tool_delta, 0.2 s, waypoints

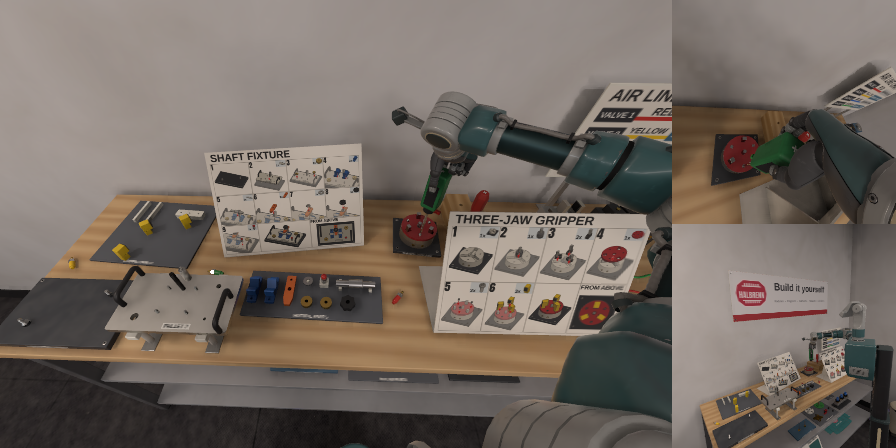R 244 411 517, 1 100 0, 65 0 76, 36, tips 15 19 124, 23 70 125, 6 70 126, -10 43 56, -22 42 51. Base. Head -20 47. Camera 664, 0 73 68, 100 0 0

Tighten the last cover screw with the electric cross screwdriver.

R499500505500500499485t504540485i499480493m499480492r500499500l501499500 B500500500
